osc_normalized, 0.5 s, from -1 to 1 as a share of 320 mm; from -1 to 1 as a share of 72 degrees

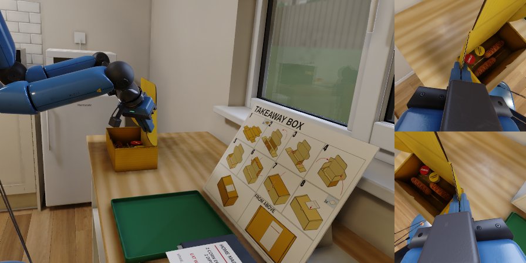R 594 -143 160, 46 47 -75, 73 -68 3, 6. L 592 188 160, 47 -46 -75, -72 -69 -3, 6. Base. Camera 373 -1097 417, 37 89 -26, 93 -36 7

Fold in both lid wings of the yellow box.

[-0.079, 0.082, -0.026, 0.048, -0.093, -0.435, 1.00, -0.074, -0.084, -0.025, -0.042, -0.091, 0.439, 1.00, 0.000, 0.000, 0.000]
